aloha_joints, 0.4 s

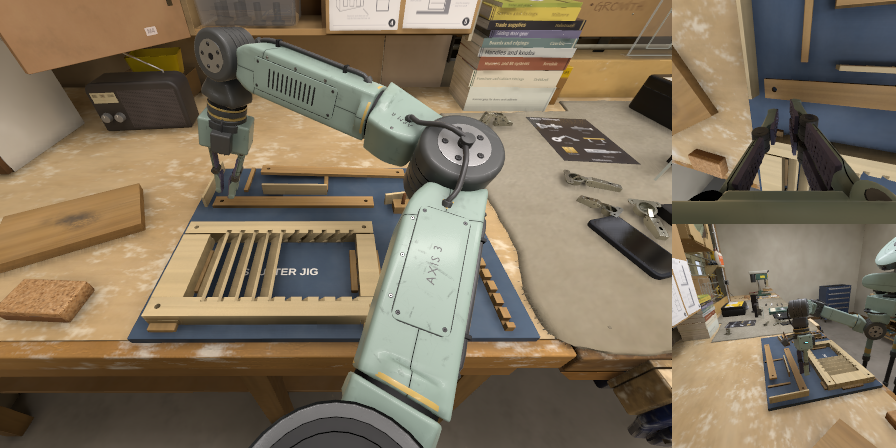R joints 30 109 -78 90 116 -88 -116, 718 226 83, -2 26 -97, 1 -97 -26, 14. Torso joints 600. Base. Head 0 44. Camera 238 0 433, 72 0 -69, 0 -100 0
[0.518, 1.895, -1.368, 1.566, 2.033, -1.536, -2.031, 0.12, 0.600, 0.000, 0.000, 0.000, 0.001, 0.767]

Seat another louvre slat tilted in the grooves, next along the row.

[0.104, 1.919, -1.540, 1.047, 1.891, -1.735, -2.166, 0.12, 0.600, 0.000, 0.000, 0.000, 0.002, 0.767]
